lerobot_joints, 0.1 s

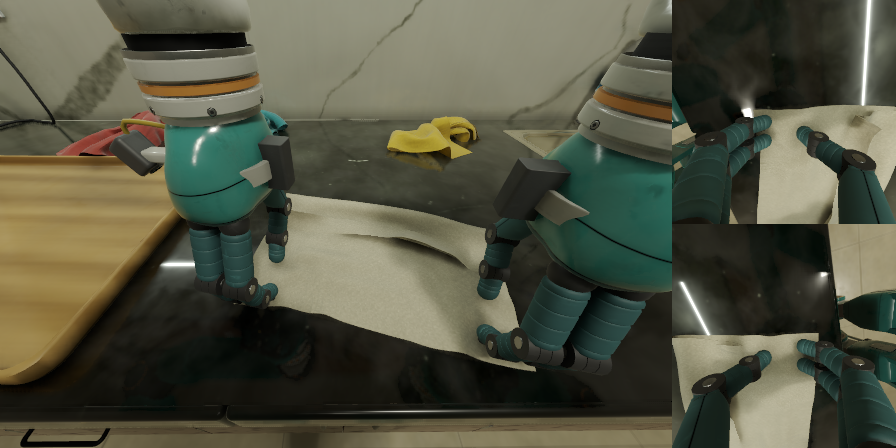R joints 78 57 -84 134 75 -78 -74, 286 -141 867, -1 0 -100, -98 21 1, 27, tips 0 -22 145, 12 22 146, -12 22 146. L joints 84 44 -85 119 -100 77 80, 330 70 867, -1 -1 -100, 98 -22 -1, 27, tips 0 22 145, 12 -21 147, -12 -21 146. Torso joints 488. Base. Head 0 42. Camera 191 0 1052, 74 0 -67, 0 -100 0
{"right_j1.pos": 77.7, "right_j2.pos": 57.4, "right_j3.pos": -84.0, "right_j4.pos": 133.6, "right_j5.pos": 74.9, "right_j6.pos": -78.4, "right_j7.pos": -74.1, "right_grip.pos": 22, "right_thumb_x.pos": 0.0, "right_thumb_y.pos": -22.4, "right_thumb_z.pos": 145.2, "right_index_x.pos": 11.5, "right_index_y.pos": 22.0, "right_index_z.pos": 146.2, "right_middle_x.pos": -11.5, "right_middle_y.pos": 21.8, "right_middle_z.pos": 146.0, "left_j1.pos": 83.9, "left_j2.pos": 44.4, "left_j3.pos": -85.1, "left_j4.pos": 119.2, "left_j5.pos": -100.2, "left_j6.pos": 77.2, "left_j7.pos": 80.5, "left_grip.pos": 21, "left_thumb_x.pos": 0.0, "left_thumb_y.pos": 22.4, "left_thumb_z.pos": 145.3, "left_index_x.pos": 11.5, "left_index_y.pos": -21.4, "left_index_z.pos": 146.6, "left_middle_x.pos": -11.5, "left_middle_y.pos": -21.1, "left_middle_z.pos": 146.1, "t1.pos": 487.8, "forward.pos": 0.0, "left.pos": 0.0, "turn_left.pos": 0.0, "pan.pos": 0.0, "tilt.pos": 42.1}

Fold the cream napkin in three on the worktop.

{"right_j1.pos": 77.7, "right_j2.pos": 57.5, "right_j3.pos": -84.1, "right_j4.pos": 133.3, "right_j5.pos": 74.7, "right_j6.pos": -78.3, "right_j7.pos": -74.4, "right_grip.pos": 16, "right_thumb_x.pos": 0.0, "right_thumb_y.pos": -18.4, "right_thumb_z.pos": 145.2, "right_index_x.pos": 11.5, "right_index_y.pos": 18.0, "right_index_z.pos": 146.2, "right_middle_x.pos": -11.5, "right_middle_y.pos": 18.8, "right_middle_z.pos": 146.1, "left_j1.pos": 83.8, "left_j2.pos": 44.3, "left_j3.pos": -85.2, "left_j4.pos": 118.5, "left_j5.pos": -100.1, "left_j6.pos": 77.1, "left_j7.pos": 80.0, "left_grip.pos": 15, "left_thumb_x.pos": 0.0, "left_thumb_y.pos": 18.3, "left_thumb_z.pos": 145.2, "left_index_x.pos": 11.5, "left_index_y.pos": -16.6, "left_index_z.pos": 146.5, "left_middle_x.pos": -11.5, "left_middle_y.pos": -17.1, "left_middle_z.pos": 146.1, "t1.pos": 487.3, "forward.pos": 0.0, "left.pos": 0.1, "turn_left.pos": 0.0, "pan.pos": 0.0, "tilt.pos": 42.0}
